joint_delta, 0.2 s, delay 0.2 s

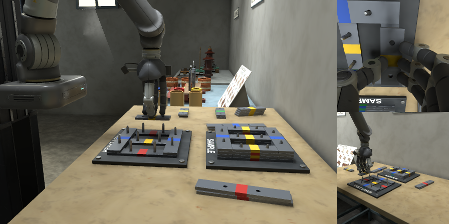R joints 30 15 33 131 -24 43 -88, 451 3 98, 0 0 -100, 2 100 0, 15, tips 0 -20 176, 30 18 178, 0 18 179, -30 19 178. Torso joints 772. Base. Camera 633 -977 334, -13 96 -24, 99 13 -1

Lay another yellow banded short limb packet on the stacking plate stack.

R502507497501495494494485t500522490i500488496m500488495r500489496 B500500500
